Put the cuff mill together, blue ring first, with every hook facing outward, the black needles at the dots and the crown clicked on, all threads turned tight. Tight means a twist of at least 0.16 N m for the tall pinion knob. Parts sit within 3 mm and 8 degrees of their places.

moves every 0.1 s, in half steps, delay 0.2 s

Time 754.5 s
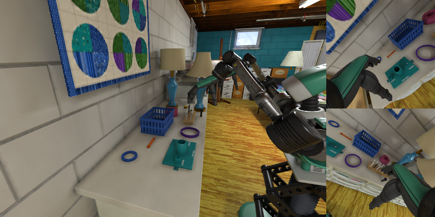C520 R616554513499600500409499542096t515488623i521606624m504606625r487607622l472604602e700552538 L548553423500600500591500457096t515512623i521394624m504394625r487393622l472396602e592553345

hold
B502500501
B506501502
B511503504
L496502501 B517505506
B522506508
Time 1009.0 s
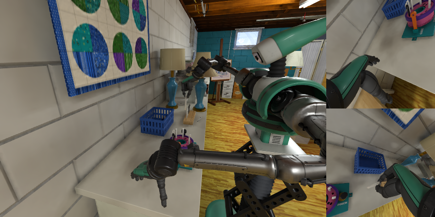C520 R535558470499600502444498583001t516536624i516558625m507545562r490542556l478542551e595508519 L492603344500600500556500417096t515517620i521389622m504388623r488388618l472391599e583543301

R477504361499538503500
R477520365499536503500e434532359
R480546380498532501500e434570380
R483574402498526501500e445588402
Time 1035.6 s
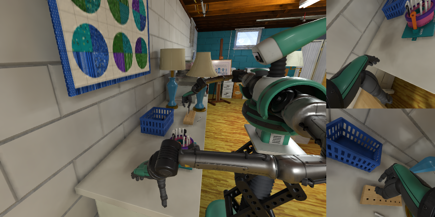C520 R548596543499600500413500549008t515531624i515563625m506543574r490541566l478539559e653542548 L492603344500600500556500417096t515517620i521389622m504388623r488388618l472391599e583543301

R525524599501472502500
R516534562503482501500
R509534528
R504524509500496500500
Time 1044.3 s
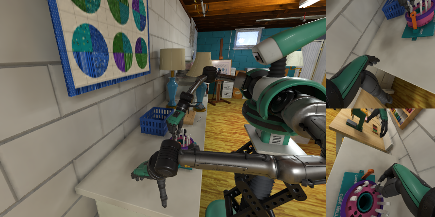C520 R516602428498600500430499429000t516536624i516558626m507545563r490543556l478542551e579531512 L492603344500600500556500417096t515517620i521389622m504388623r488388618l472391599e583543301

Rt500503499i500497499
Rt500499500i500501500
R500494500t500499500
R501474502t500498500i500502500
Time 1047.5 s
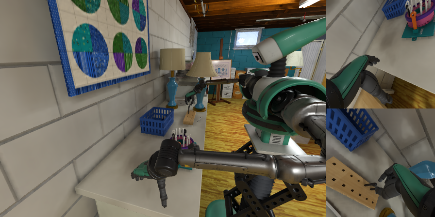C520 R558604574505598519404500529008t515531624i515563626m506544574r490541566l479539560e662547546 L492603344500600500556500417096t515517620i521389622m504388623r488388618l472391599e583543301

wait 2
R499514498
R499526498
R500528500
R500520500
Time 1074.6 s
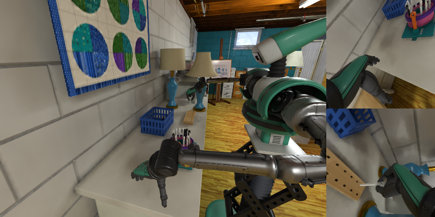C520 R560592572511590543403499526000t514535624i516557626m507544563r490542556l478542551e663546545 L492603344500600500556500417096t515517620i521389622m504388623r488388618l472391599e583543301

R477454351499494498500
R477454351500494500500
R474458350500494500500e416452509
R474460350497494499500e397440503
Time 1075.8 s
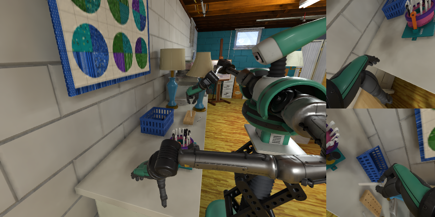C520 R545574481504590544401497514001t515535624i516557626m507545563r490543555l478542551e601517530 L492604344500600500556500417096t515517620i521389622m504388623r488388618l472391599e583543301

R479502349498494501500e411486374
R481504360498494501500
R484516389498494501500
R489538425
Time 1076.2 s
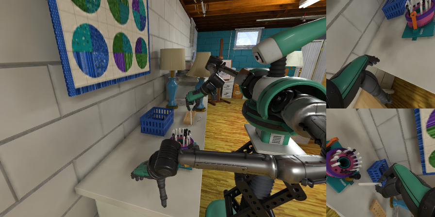C520 R539574446502590544400497509001t515535624i516557626m507545563r490543555l478542551e581514504 L492604344500600500556500417096t515517620i521389622m504388623r488388618l472391599e583543301

R493556461
R498562487498498501500
R500552500
R501534502
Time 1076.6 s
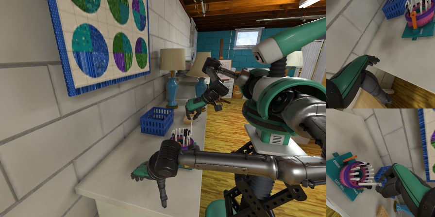C520 R537582435501590544400497508001t515535624i516557626m507545563r490543555l478542551e575519493 L492603344500600500556500417096t515517620i521389622m504388623r488388618l472391599e583543301

R500516500
Rt503513496
hold
hold
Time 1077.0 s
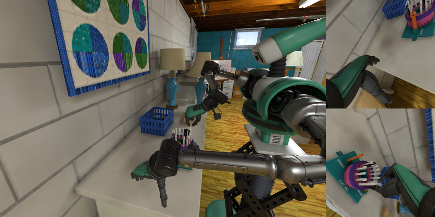C520 R537589435500590544400497507001t515535624i516557626m507545563r490543555l478542551e574522493 L492603344500600500556500417096t515517620i521389622m504388623r488388618l472391599e583543301

hold
hold
R501504497508500504500e498490480
R501508494514502510500
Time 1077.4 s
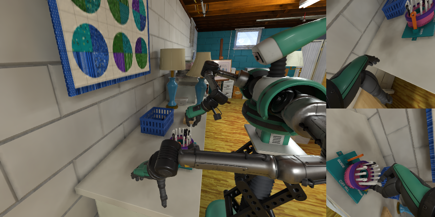C520 R537589435500590544400497507001t516535624i516557626m507545563r490543555l478542551e574522493 L492603344500600500556500417096t515517620i521389622m504388623r488388618l472391599e583543301

R501510494511502509500
R501512497506500505500
R500512500
R501512502
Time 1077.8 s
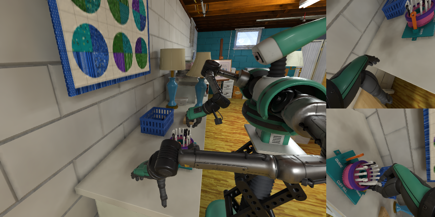C520 R537591434496586550401491507001t516535624i516557626m507545563r490543555l478542551e573521488 L492603344500600500556500417096t515517620i521389622m504388623r488388618l472391599e583543301

hold
hold
hold
R498496501
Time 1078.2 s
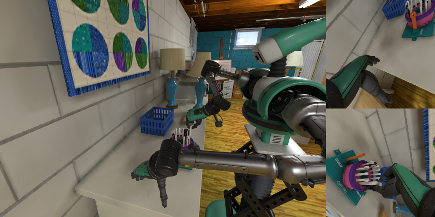C520 R537592434496586551401491507001t516535624i516557626m507545563r490543555l478542551e573521487 L492603344500600500556500417096t515517620i521389622m504388623r488388618l472391599e583543301

R499488503
R501486502
R500488500
R500492500t500513496
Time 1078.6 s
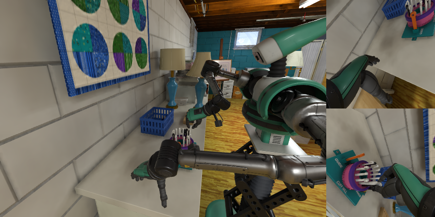C520 R537590435496586551401491507001t516535624i516557626m507545563r490543555l478542551e573521488 L492604344500600500556500417096t515517620i521389622m504388623r488388618l472391599e583543301

hold
hold
hold
hold
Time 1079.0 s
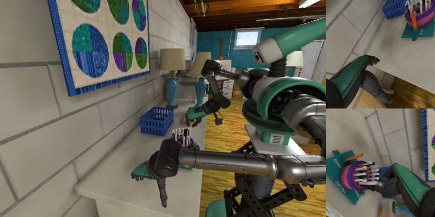C520 R537589434496586551401491507001t515535624i516557626m507545563r490543555l478542551e573520488 L492603344500600500556500417096t515517620i521389622m504388623r488388618l472391599e583543301

R503504498503496498500
R505506497507494495500
R502510496505494494500
R502512499
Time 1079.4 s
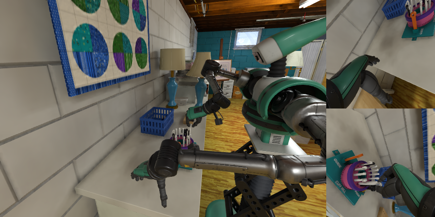C520 R537590434496585552400492505001t515535624i516557626m507545563r490543555l478542551e573520487 L492603344500600500556500417096t515517620i521389622m504388623r488388618l472391599e583543301

R500512500
R500508500
R501506502
hold
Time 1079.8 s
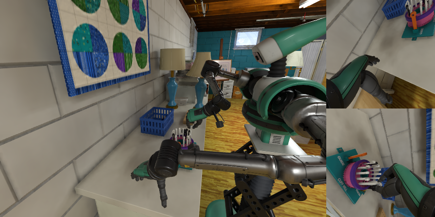C520 R537592434497585553400494503001t515535624i516557626m507545563r490543555l478542551e573521486 L492603344500600500556500417096t515517620i521389622m504388623r488388618l472391599e583543301

hold
R500504500
R500502500
R501494502500500500500
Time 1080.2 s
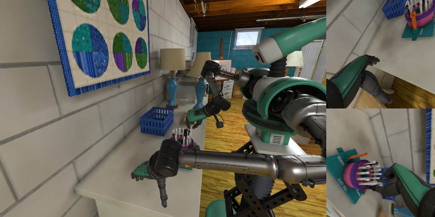C520 R537592434497585553400494503001t514535624i516557626m507545563r490543555l478542551e572522486 L492603344500600500556500417096t515517620i521389622m504388623r488388618l472391599e583543301

R501488502
R500486500
R500488500
R500492500
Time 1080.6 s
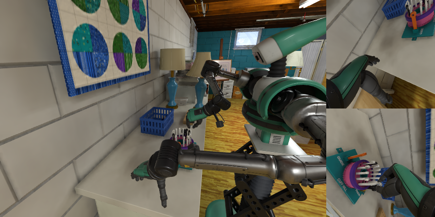C520 R537590434496585553400494503001t514535624i516557626m507545563r490543555l478542551e573521487 L492603344500600500556500417096t515517620i521389622m504388623r488388618l472391599e583543301

hold
Rt503512496
hold
hold
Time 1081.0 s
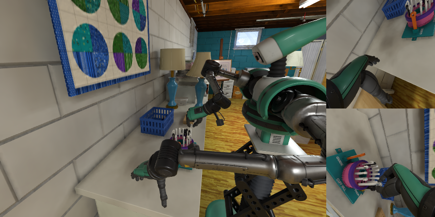C520 R537589434497585553400494503001t515535624i516557626m507545563r490543555l478542551e573520487 L492603344500600500556500417096t515517620i521389622m504388623r488388618l472391599e583543301

R503502501499500506500
R503506501498502511500
R503510501498502511500
R501512502
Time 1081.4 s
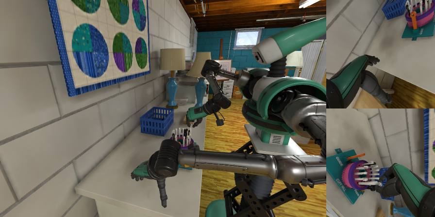C520 R537590434494585553401490504001t516535624i516557626m507545563r490543555l478542551e573521487 L492603344500600500556500417096t515517620i521389622m504388623r488388618l472391599e583543301

R501512502
R500510500
Re497510499
hold
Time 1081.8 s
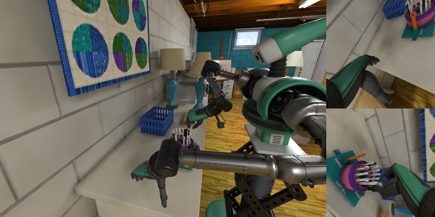C520 R537592434491585552401487505001t516535624i516557626m507545563r490543555l478542551e572522486 L492603344500600500556500417096t515517620i521389622m504388623r488388618l472391599e583543301

Rt500512496
hold
R501502502
R501494502
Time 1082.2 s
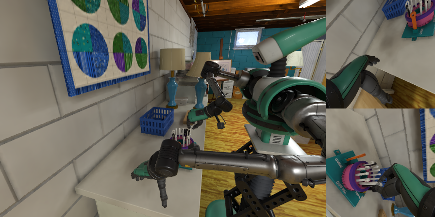C520 R537592434491585552401487505001t515535624i516556626m507545563r490543555l478542551e572522486 L492603344500600500556500417096t515517620i521389622m504388623r488388618l472391599e583543301

R501486502
R500484500
R500488500
hold
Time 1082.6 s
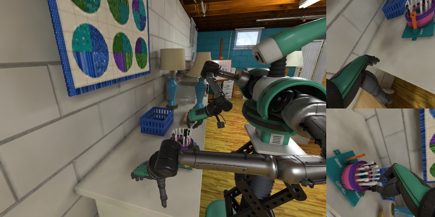C520 R538590434492585552401487504001t515535624i516556626m507545563r490543555l478542551e573522487 L492603344500600500556500417096t515517620i521389622m504388623r488388618l472391599e583543301

hold
hold
hold
hold
R500504500503500501500
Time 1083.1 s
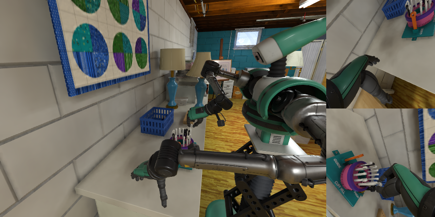C520 R537589434492585552401488505001t515535624i516556626m507545563r490543555l478542551e573521487 L492603344500600500556500417096t515517620i521389622m504388623r488388618l472391599e583543301

R499510498
R499512498e495514493
R502510499e495520496
R502508499e496516498
R500508500500500500500
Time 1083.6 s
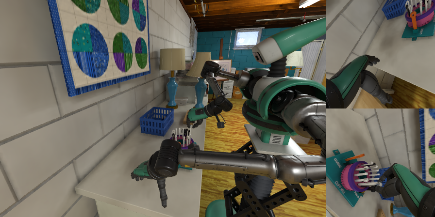C520 R537591434492584554401487504001t515535624i516556626m507545563r490543555l478542551e572524486 L492603344500600500556500417096t515517620i521389622m504388623r488388618l472391599e583543301

hold
hold
hold
R501516502e495524503
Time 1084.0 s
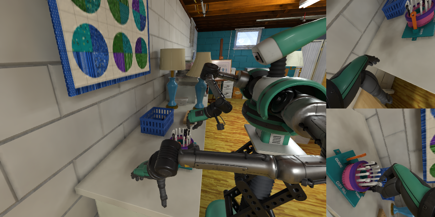C520 R537593434492584554401487505001t515535624i516556626m507545563r490543555l478542551e572525486 L492603344500600500556500417096t515517620i521389622m504388623r488388618l472391599e583543301

R501532502e492542506
R501538502e491542501
R500536500e494538499
R500524500e497526502
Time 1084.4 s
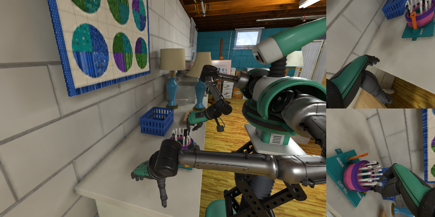C520 R537597434492584554401487505001t515535624i516556626m507545563r490543555l478542551e570531487 L492604344500600500556500417096t515517620i521389622m504388623r488388618l472391599e583543301

R500514500
hold
hold
hold
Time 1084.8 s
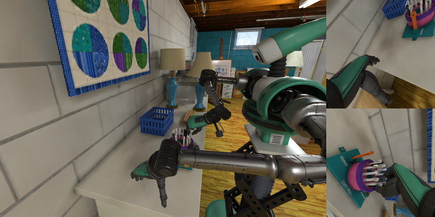C520 R537602434492584554401487505001t515535624i516556626m507545563r490543555l478542551e570535487 L492603344500600500556500417096t515517620i521389622m504388623r488388618l472391599e583543301

Rt501507498i501492497
Rt500501500i500499500
R502498499t500499500i500501500
R500494500t500499500i500501500
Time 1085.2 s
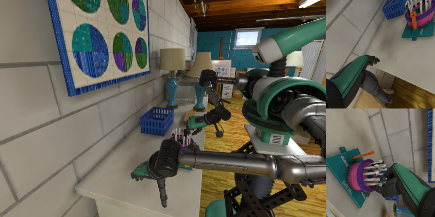C520 R537602434492584554401487505003t515534624i516558626m507545563r490543555l478542551e570535487 L492603344500600500556500417096t515517620i521389622m504388623r488388618l472391599e583543301

R500480500t500498500i500502500
R501464502t500498500i499502500
R501456502t500496500i499506500m500499503r500498502l500499502
R500458500t500498500i499505499r500499504l500499503
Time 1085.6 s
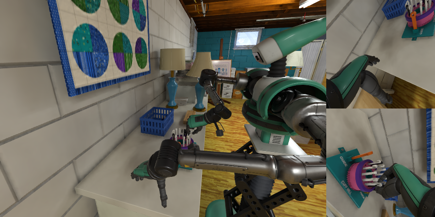C520 R537597434492584554401487505006t514531624i515560626m507545563r490543556l478542551e570533487 L492603344500600500556500417096t515517620i521389622m504388623r488388618l472391599e583543301

R500470500t501500500i500503499m500499507r500498507l501497504
R500482500m499500505l501499505
R500492500m499501504r500500504
Rm500500502r500500502l501500503
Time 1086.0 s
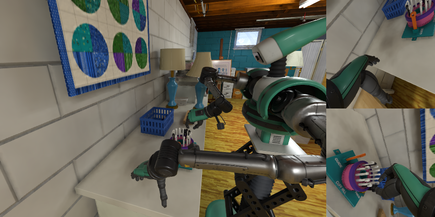C520 R537591434492584554401487505009t515530624i515564625m507544569r490541562l478539555e571530489 L492603344500600500556500417096t515517620i521389622m504388623r488388618l472391599e583543301

Rm500500502r500500502
Rm500500502l500500502
Rm500500502r500500501
Rt499497501i499504501l500500501
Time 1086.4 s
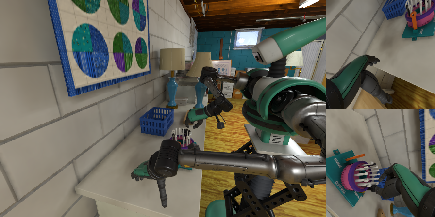C520 R537591434492584554401487505009t515531624i515564625m506544572r490541565l479539558e571530489 L492603344500600500556500417096t515517620i521389622m504388623r488388618l472391599e583543301

Rt499486502i498516502m500500501
Rt499471501i499531501m500499501r500499501
Rt500464498i500535497
Rt501471497i502524496
